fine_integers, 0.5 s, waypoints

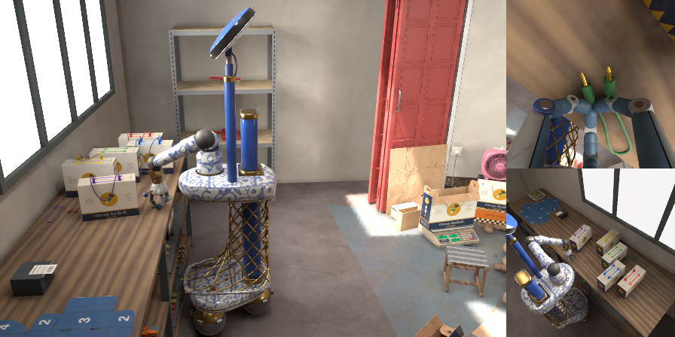R 310 188 1, -6 -5 -100, 33 -94 3, 1, tips 0 -8 134, 9 7 134, -6 3 134. Base. Camera -27 2340 1039, -6 -93 -36, -100 7 -1
30976,18763,101,30605,5128,-1010,144,0,-771,13385,919,665,13372,-625,339,13395,0,0,0

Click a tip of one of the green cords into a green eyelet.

30909,18629,778,30614,5137,-1118,0,0,-42,12925,100,28,12735,264,-201,12665,1,100,-2
